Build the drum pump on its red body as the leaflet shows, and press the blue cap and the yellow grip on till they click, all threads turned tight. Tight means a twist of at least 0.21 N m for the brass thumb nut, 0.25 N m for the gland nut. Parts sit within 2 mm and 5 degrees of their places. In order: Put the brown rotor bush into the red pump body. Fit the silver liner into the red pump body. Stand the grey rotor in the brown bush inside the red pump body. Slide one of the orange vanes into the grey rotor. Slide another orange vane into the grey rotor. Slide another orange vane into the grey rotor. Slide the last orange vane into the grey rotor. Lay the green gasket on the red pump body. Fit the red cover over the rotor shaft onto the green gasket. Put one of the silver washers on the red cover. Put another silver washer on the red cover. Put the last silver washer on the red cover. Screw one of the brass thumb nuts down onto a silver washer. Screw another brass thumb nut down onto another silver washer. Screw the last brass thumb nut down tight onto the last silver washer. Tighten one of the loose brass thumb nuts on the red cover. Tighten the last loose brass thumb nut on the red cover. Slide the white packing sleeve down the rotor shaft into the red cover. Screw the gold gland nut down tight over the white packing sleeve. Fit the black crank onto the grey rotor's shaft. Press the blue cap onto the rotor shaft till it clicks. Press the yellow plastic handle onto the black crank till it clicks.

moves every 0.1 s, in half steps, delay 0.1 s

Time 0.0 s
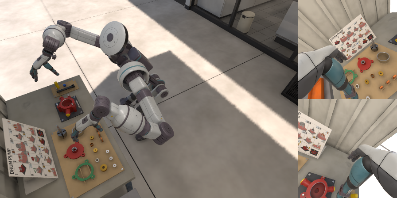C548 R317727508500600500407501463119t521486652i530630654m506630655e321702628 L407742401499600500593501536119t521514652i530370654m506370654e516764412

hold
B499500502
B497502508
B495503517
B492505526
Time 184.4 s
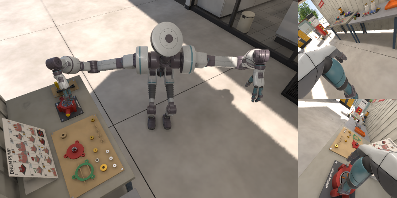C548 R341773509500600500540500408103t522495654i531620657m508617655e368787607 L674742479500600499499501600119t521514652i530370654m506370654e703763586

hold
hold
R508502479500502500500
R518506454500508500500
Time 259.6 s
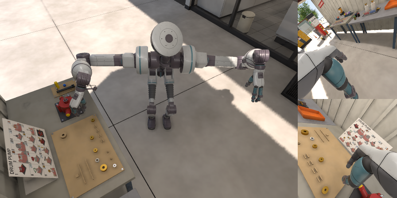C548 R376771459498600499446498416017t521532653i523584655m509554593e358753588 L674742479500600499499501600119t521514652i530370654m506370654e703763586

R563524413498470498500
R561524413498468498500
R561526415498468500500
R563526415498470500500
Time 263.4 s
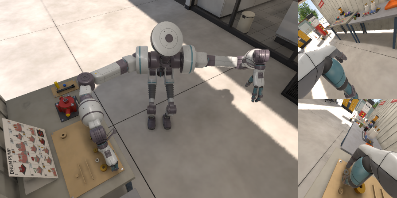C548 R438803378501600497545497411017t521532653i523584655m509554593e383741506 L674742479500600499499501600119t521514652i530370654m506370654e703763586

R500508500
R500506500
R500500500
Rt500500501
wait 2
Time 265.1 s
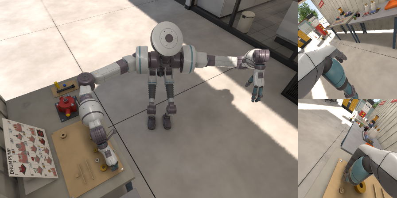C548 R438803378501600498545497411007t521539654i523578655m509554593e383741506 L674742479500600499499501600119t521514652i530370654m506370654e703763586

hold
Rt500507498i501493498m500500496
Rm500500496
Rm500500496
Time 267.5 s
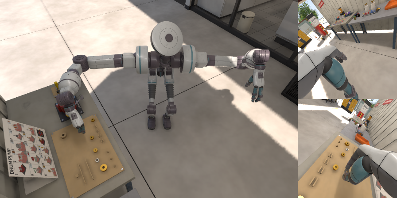C548 R377785436502600497545496411006t522540654i524577655m509555581e359746569 L674742479500600499499501600119t521514652i530370654m506370654e703763586

R419490576
R419490574
R419488574e501514557
R421488576e501510553
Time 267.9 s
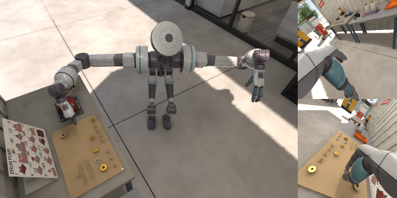C548 R360783453502600497545496411006t522540654i524577655m509555581e358751583 L674742479500600499499501600119t521514652i530370654m506370654e703763586

R421488576
R419488576
R419486574
R419490574
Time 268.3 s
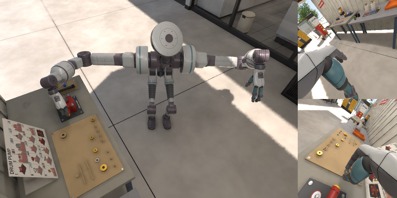C548 R342780470502600497545496411006t522540654i524577655m509555581e359754594 L674742479500600499499501600119t521514652i530370654m506370654e703763586

R421490576e505506531
R423492574e504502525
R426496567e503504517
R441502553e504504515
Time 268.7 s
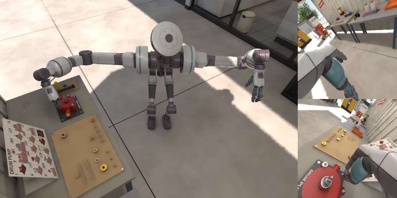C548 R325778487502600497545496411006t522540654i524577655m509555581e360756602 L674742479500600499499501600119t521514652i530370654m506370654e703763586

R460504536
R481502517
Rt500507498
hold
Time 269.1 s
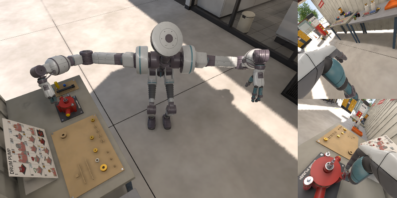C548 R318778494502600497545496411006t522540654i524577655m509555581e361757604 L674742479500600499499501600119t521514652i530370654m506370654e703763586

hold
hold
R498502502
R497502506
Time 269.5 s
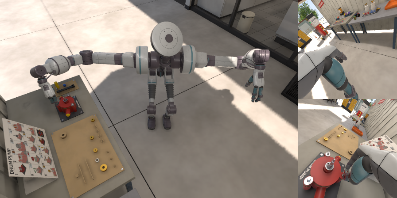C548 R318778494501600497545497411005t521540654i524577655m509555581e361757604 L674742479500600499499501600119t521514652i530370654m506370654e703763586

R497504506
R500506502
R500508500
R500510500
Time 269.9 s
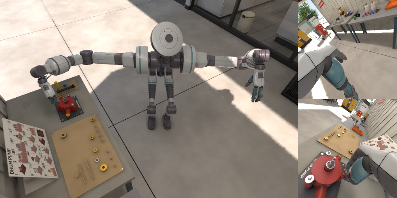C548 R317779494501600497545497411005t521540654i524577655m509555581e361757604 L674742479500600499499501600119t521514652i530370654m506370654e703763586

R500510500
R500510500
R500510500t502506498
R500510500
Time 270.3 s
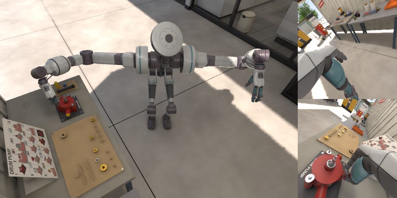C548 R317782494501600498545497411005t521540654i524577655m509555581e361757605 L674742479500600499499501600119t521514652i530370654m506370654e703763586

R500510500
R498510500
R498510502
R500510502
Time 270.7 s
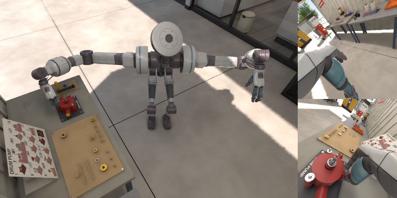C548 R317784494501600498545497411005t521540653i524577655m509555581e361758605 L674742479500600499499501600119t521514652i530370654m506370654e703763586

R500506500
hold
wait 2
Rt501504499i500497499
Rt500501500i500499500
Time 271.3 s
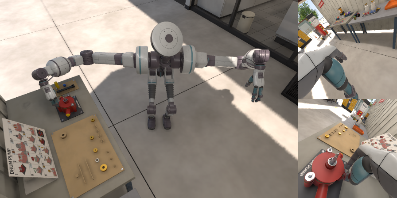C548 R317785494501600498545497411005t521540653i524577655m509555581e361758606 L674742479500600499499501600119t521514652i530370654m506370654e703763586

Rt500499500i500501500
hold
Rt500499500i500501500
Rt500499500i500501500
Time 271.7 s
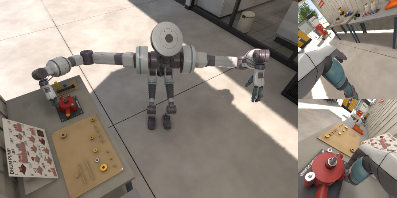C548 R317785494501600497545497411008t521538653i524578655m509555581e361758606 L674742479500600499499501600119t521514652i530370654m506370654e703763586

R500490500t500496500i499504500
R500478500
R502474500t500496500m500500503
R502478500m500500505
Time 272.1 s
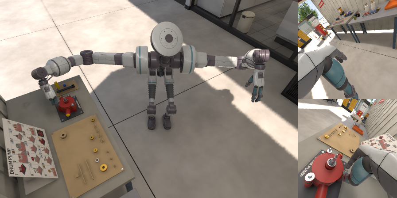C548 R317783494501600497545497411012t521535653i523581655m509555581e361758605 L674742479500600499499501600119t521514652i530370654m506370654e703763586

R500486500
hold
Rm500500503
hold
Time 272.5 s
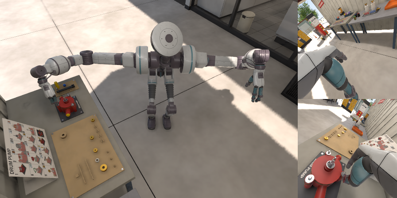C548 R317780495501600497545497411015t521534653i523583655m509555586e361758604 L674742479500600499499501600119t521514652i530370654m506370654e703763586

R502498498t501499500i500501500m500500503
R515480494500506500500t500495500i499504500m499500503
R532460489500512500500i499505500e502492512
R556444483500520500500m500500503
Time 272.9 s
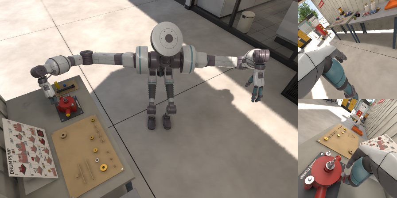C548 R319778494502600497543497410016t521532653i523584655m509554589e361758604 L674742479500600499499501600119t521514652i530370654m506370654e703763586

R575438478500526500500
R590460472498530500500m500500502
R599492468498530500500
R599522466498528500500e509504532
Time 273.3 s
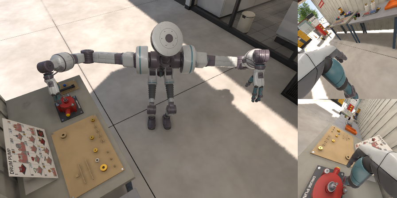C548 R334767489501600497526497403022t521529653i522588655m509554592e362758609 L674742479500600499499501600119t521514652i530370654m506370654e703763586

R595544467498526500500t501500500e509500532
R592554469498526498500e508498528
R592558471498526498500
R592558469498524500500
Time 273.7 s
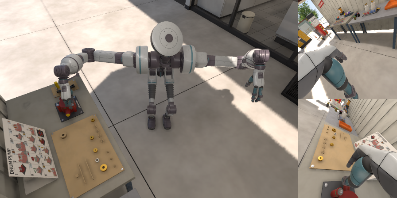C548 R355774482500600497505497400022t521529653i522588655m508554592e364758614 L674742479500600499499501600119t521514652i530370654m506370654e703763586

R592558469498524500500
R588554470498524498500
R582548473498522498500e493488481
R562538480500516500500e493486479
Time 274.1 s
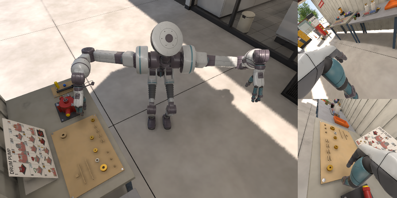C548 R375786475499600496486496401022t522529653i522588655m508554592e363757613 L674742479500600499499501600119t521514652i530370654m506370654e703763586

R541526486500510500500e493490483
R519512493
hold
hold
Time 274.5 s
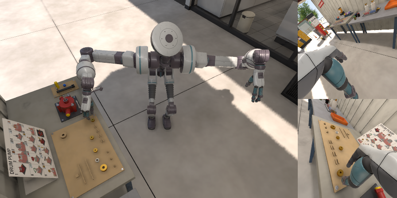C548 R384793471499600496478496403022t522529653i522588655m508554592e362755609 L674742479500600499499501600119t521514652i530370654m506370654e703763586

hold
R505514493
R512526488
R512534490
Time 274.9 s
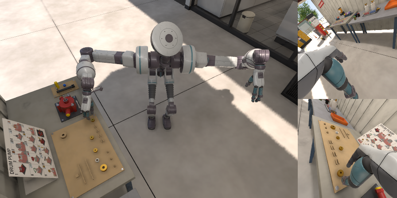C548 R385793471499600496478496403022t522529653i522588655m508554592e362755609 L674742479500600499499501600119t521514652i530370654m506370654e703763586

R505536495
R502532498
R500526500
R500514500
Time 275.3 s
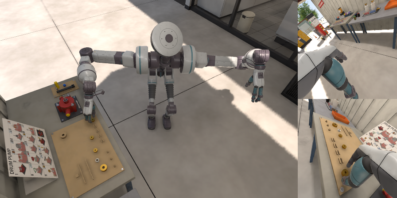C548 R386801469499600496478496403022t522529653i522588655m508554592e362755607 L674742479500600499499501600119t521514652i530370654m506370654e703763586

hold
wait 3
Rt500502500i501497500
Rt500505500i501494500
Rt500505500i501494500
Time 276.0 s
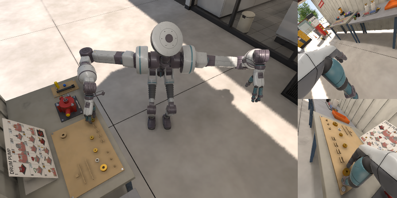C548 R386803469499600496478496403022t522529653i522588655m508554592e362755608 L674742479500600499499501600119t521514652i530370654m506370654e703763586

Rt499505500i500494500
Rt499504500i500494500
Rt500504500i501494500
Rt501500500i500498500
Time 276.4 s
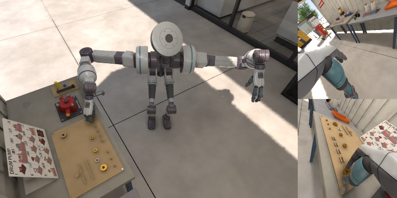C548 R386803469499600496478496403013t521535653i523581655m508554592e362755608 L674742479500600499499501600119t521514652i530370654m506370654e703763586

Rt501504499i501496499m500500499
Rt501508498i501493498m500500496
Rt501510497i501491497
R500496500m500500496
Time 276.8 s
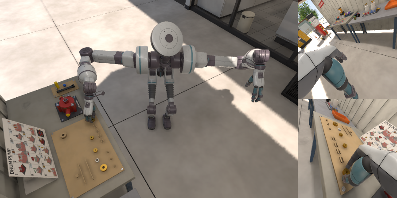C548 R386803469499600496478496403011t521535653i524579655m508554591e362755608 L674742479500600499499501600119t521514652i530370654m506370654e703763586

R495476503t501510498i501490498m500500496
R487456508500502500500m500500496
R462446524500508500500m500500496e506502527
R434444542500514500500e511504546
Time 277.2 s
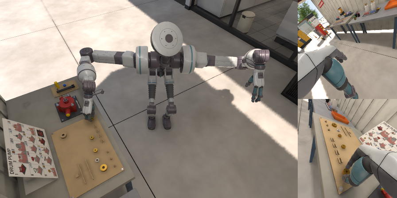C548 R385798470499600496477496403010t521536653i523578655m509555586e362755608 L674742479500600499499501600119t521514652i530370654m506370654e703763586

R421448552500516500500i502490497m500500496e514508553
R416454553500516500500e516514549
R414456553500514500500m500500496e515510545
R416458553502514500500e514508539
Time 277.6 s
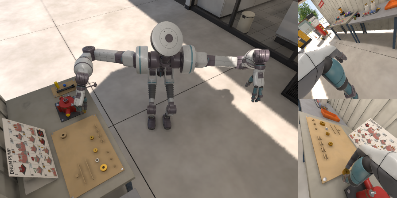C548 R369786480499600496467496406011t521535653i524578655m509555582e365757619 L674742479500600499499501600119t521514652i530370654m506370654e703763586

R421460552502514500500m500501498e511504532
R425464546500514500500
R443476535500512500500
R462486522502508502500
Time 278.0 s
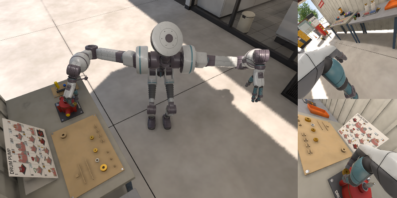C548 R352778492499600496457496410011t521535653i524578655m509555579e368759627 L674742479500600499499501600119t521514652i530370654m506370654e703763586

R480494511502504502500
R495498503
hold
hold
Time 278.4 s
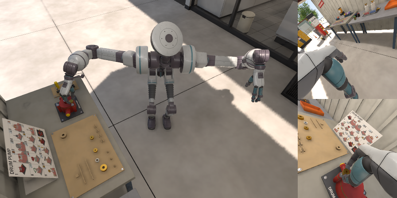C548 R346776495498600497454496412011t521535653i524578655m509556579e369759628 L674742479500600499499501600119t521514652i530370654m506370654e703763586

hold
R501500496
R499498494502500502500
R499502496
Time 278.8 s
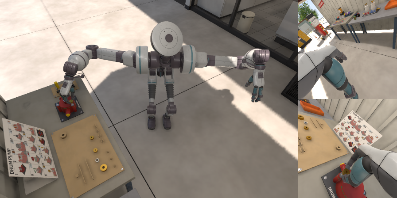C548 R346776495498600497454496412011t521535653i524578655m509556579e369759628 L674742479500600499499501600119t521514652i530370654m506370654e703763586

R500508500
R500510500
R500510500
R500510500
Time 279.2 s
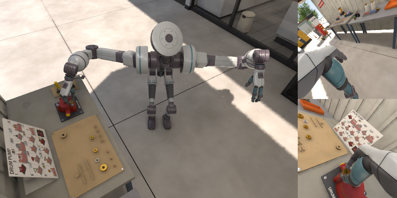C548 R346777494497600497454496411011t521535653i524578655m509556579e369759627 L674742479500600499499501600119t521514652i530370654m506370654e703763586

R500510500
R500510500
R500512500
R500512500t503510498
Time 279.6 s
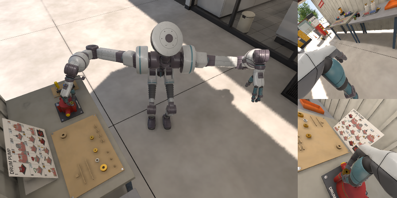C548 R346780494497600497454496412011t521535653i524578655m509556579e369759628 L674742479500600499499501600119t521514652i530370654m506370654e703763586

R500508500
R500504500
hold
R502500500
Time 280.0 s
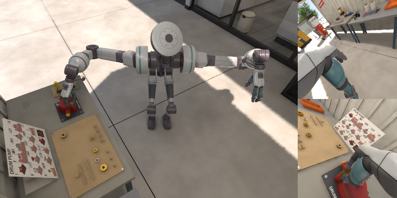C548 R346782494497600497454496412011t522535653i524578655m509556579e369760629 L674742479500600499499501600119t521514652i530370654m506370654e703763586

hold
Rt501511497
hold
R504502503t501505499i500495499
R505502509498502498500t501500500i500499500
R506502515t500499500i500499500
R508504515t500497500i500499499e507498517
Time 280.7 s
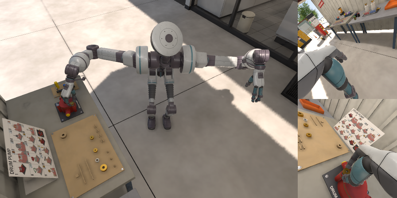C548 R347782495498600496453496412012t522536653i523582656m509556579e370760629 L674742479500600499499501600119t521514652i530370654m506370654e703763586

R501504518i501497499
R490504525t500497501
R485504528t500495500i501495498m500500501
R491502533t500496500i500494498m500499506
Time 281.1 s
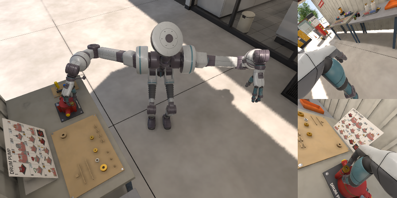C548 R346782498498600496453496412020t522533653i523591657m509556579e371760633 L674742479500600499499501600119t521514652i530370654m506370654e703763586

R501500533t500498499i501492497m500498509
R514500529i501491498m500498509
R523500520t500501500i501491498m500500507
R526500512i501495499m500500503
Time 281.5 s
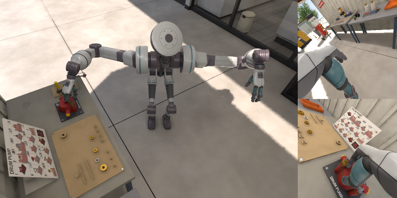C548 R347782505498600496452496412018t522530653i523584654m509553588e374762638 L674742479500600499499501600119t521514652i530370654m506370654e703763586

R528500501i500497500m500500503
R530500491i500500501m500501503e498496500
R525500484i499503501e493490491
R516500476i499504501
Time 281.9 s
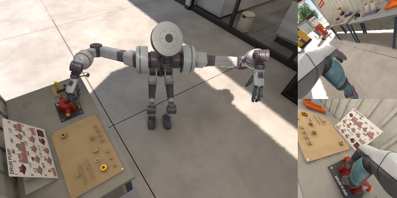C548 R353782505498600496453496412017t522531653i523581654m509554592e375762639 L674742479500600499499501600119t521514652i530370654m506370654e703763586

R507500473i499505501
R498502473i499505501
R488502476i499507501
R479502480i499508501
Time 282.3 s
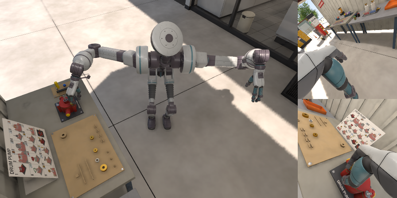C548 R354782499498600497453496412016t522531653i523581654m509555593e372761635 L674742479500600499499501600119t521514652i530370654m506370654e703763586

R471500489i498508501
R466500498i498508501
R464502510
R470502521
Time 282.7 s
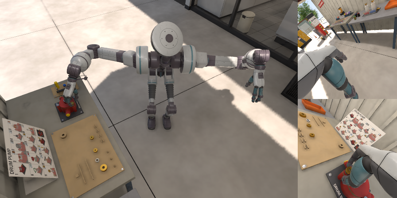C548 R349782497498600497453496412022t522531653i522591655m509555593e371760631 L674742479500600499499501600119t521514652i530370654m506370654e703763586

R479500527i499497500
R489500529i500494499e512500524
R501500529i500493499
R512500526i500492499
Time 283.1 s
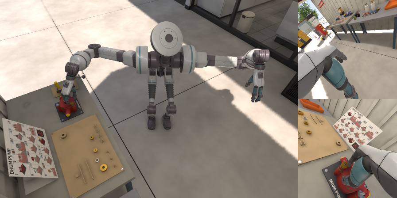C548 R345783502498600497453496412022t522531653i522592655m509555593e373761635 L674742479500600499499501600119t521514652i530370654m506370654e703763586

R521500520i501491499
R529500511i501490499
R530498501
R532498491
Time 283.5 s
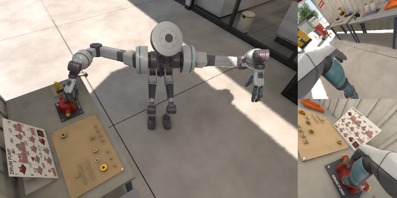C548 R349783506498600496452496412018t522531653i523583655m509555593e375762639 L674742479500600499499501600119t521514652i530370654m506370654e703763586

R525500482
R518502477i499502500
R508502475i499503500
R498500473i499505500
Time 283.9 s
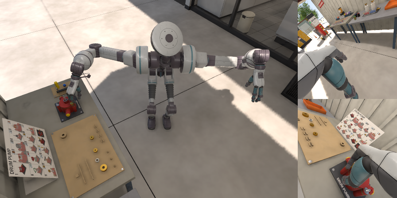C548 R354782502498600497453496412017t522531653i523581654m509555593e374762637 L674742479500600499499501600119t521514652i530370654m506370654e703763586

R488500476
R479500480i499508501e490490484
R471500489i498509502e495490495
R466502498i498510502
